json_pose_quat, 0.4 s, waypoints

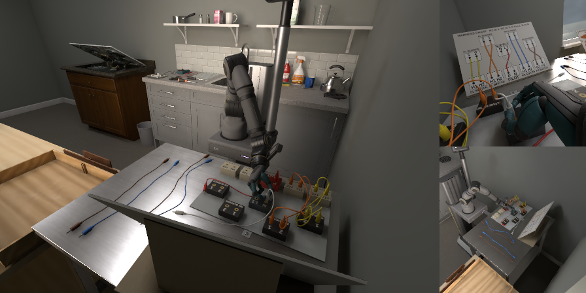R 490 314 148, 41 73 -55, 87 -50 0, 2, tips 16 29 90, 16 49 92, 6 38 53. Base. Camera 1020 419 621, -77 -41 -49, -47 88 1
{"arm": {"position": [0.490, 0.314, 0.148], "rotation": [0.241, -0.761, -0.440, -0.412], "gripper": 0.002, "thumb": [0.016, 0.029, 0.090], "index": [0.016, 0.049, 0.092], "middle": [0.006, 0.038, 0.053]}, "base": [0.000, 0.000, 0.000]}

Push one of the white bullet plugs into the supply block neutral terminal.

{"arm": {"position": [0.490, 0.314, 0.142], "rotation": [0.234, -0.764, -0.444, -0.406], "gripper": 0.000, "thumb": [0.017, 0.048, 0.078], "index": [0.020, 0.031, 0.079]}}
